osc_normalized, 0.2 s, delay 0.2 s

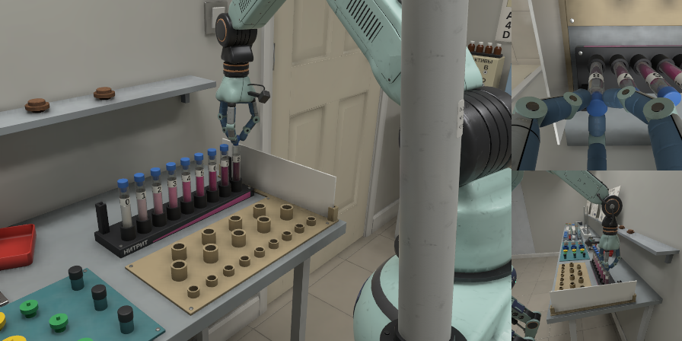R 552 -154 162, 1 0 -100, 50 87 1, 14, tips 0 -15 146, 13 8 146, -14 8 146. Base. Camera -225 615 546, 62 -67 -40, -73 -68 1

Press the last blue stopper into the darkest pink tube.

[-0.002, -0.006, -0.090, 0.000, 0.000, 0.000, 0.99, 0.000, 0.000, 0.000, 0.000, 0.000, 0.000, 0.000, 0.000, 0.000, 0.000, 0.000, 0.000]
